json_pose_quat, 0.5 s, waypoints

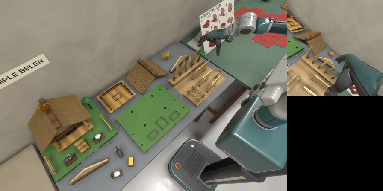R 403 -332 265, 0 0 -100, 100 0 0, 96, tips 15 -12 123, 23 106 124, 6 106 125, -10 40 71, -22 38 64. Base. Camera 205 407 897, 36 -36 -86, -74 -68 -2
{"arm": {"position": [0.403, -0.332, 0.265], "rotation": [0.002, -0.707, -0.707, -0.001], "gripper": 0.096, "thumb": [0.015, -0.012, 0.123], "index": [0.023, 0.106, 0.124], "middle": [0.006, 0.106, 0.125], "ring": [-0.010, 0.040, 0.071], "little": [-0.022, 0.038, 0.064]}, "base": [0.000, 0.000, 0.000]}

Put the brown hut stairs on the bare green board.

{"arm": {"position": [0.412, -0.344, 0.265], "rotation": [0.007, -0.710, -0.704, -0.019], "middle": [0.005, 0.106, 0.125], "ring": [-0.010, 0.039, 0.068], "little": [-0.021, 0.038, 0.061]}}
